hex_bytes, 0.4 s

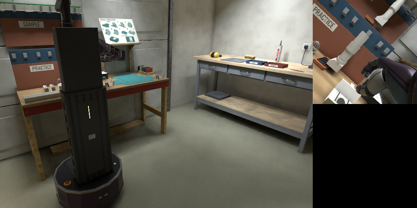R -648 383 1979, -30 88 37, -57 -47 67, 30, tips 13 18 105, 20 61 105, 5 60 105, -8 33 55, -18 33 50. Base. Camera 1301, 0 36 93, 100 -1 0

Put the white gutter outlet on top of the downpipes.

71F5FEA5A77C7DB875A1D800800800800800800800800800800800800800800800800800800
